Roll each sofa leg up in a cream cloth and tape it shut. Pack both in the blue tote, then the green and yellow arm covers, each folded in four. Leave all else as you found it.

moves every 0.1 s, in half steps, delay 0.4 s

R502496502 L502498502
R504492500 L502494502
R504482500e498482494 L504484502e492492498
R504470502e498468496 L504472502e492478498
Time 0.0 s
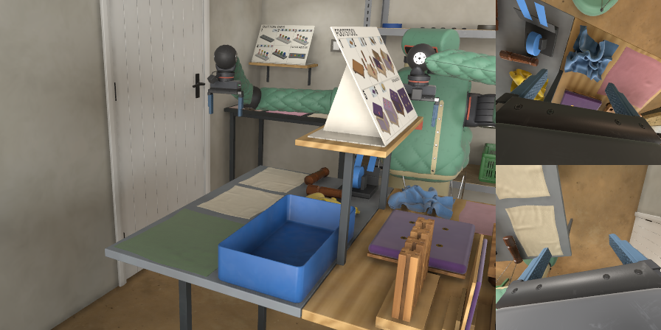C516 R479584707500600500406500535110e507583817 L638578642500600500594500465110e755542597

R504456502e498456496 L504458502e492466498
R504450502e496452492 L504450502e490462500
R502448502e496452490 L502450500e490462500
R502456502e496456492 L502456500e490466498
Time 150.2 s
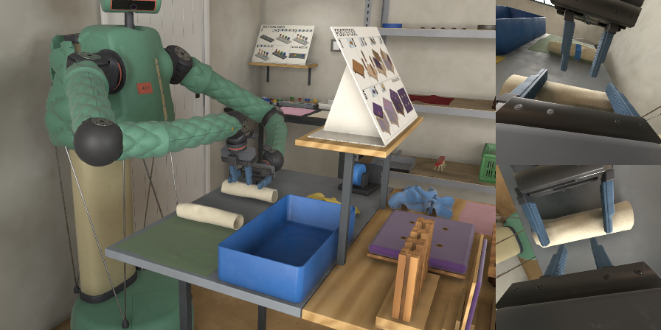C516 R496630639513597522587500451045e407568532 L497632642450515414413500550110e529605814

R484496478 L480504470
R486496478 L482502472
R488496480 L482502472
R492498490 L482502474
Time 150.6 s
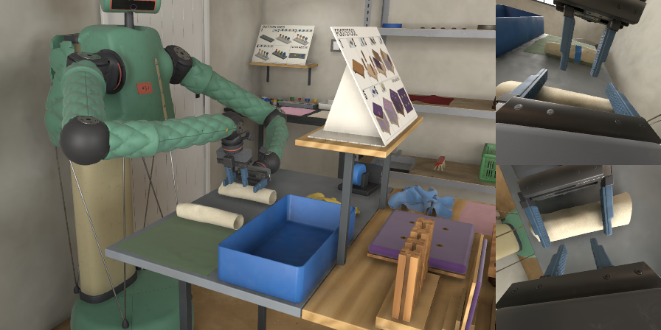C516 R493630634513597522587500451045e401566529 L493633635450515414413500550110e531606807

L484504478
L486502482
L488502484
L492502490
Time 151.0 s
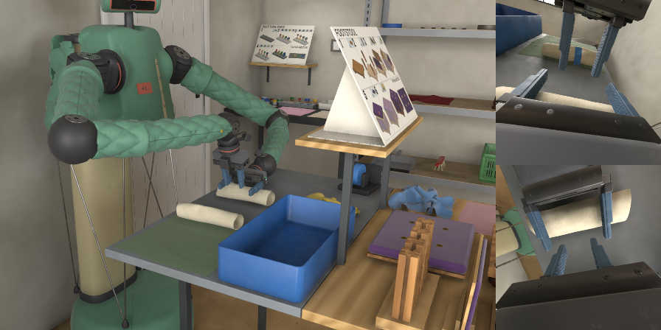C516 R490629629513597522587500451045e395565527 L489634629450515415414500550110e533607799

hold
hold
hold
hold
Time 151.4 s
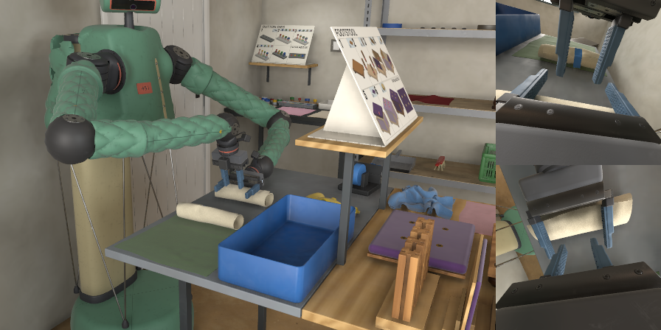C516 R490629628513597522587500451045e394565527 L487634624450516415413500550110e535607794

L498492502
L498486502e500500498
L498480502e502496496
L500476506e502494500
L506468520e502490516
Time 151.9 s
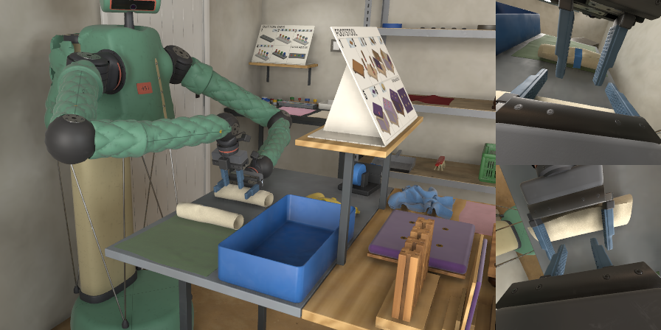C516 R490629628513597522587500451045e394565527 L487634624451516415413500550110e535606793

L516460534
L523462546
L527470554
L529478558
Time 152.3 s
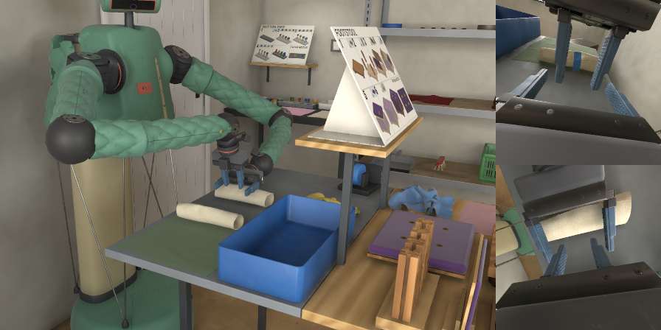C516 R490629628513597522587500451045e394565527 L487631624450516415413500550110e537604794

L529482556500500500496
L527482550
L525482550500500500491
L529480552502500506500
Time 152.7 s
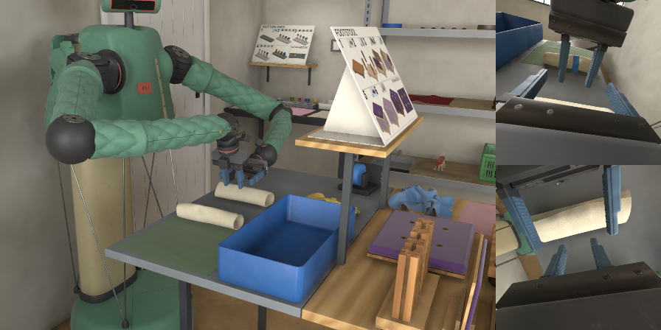C516 R490629628513597522587500451045e394565527 L491624633451516414413500550110e536599804

L533480554508500512487e487478546
L537480558512498516500e491466548
L543480561514498520482e487468550
L547482563516498524500e485468548
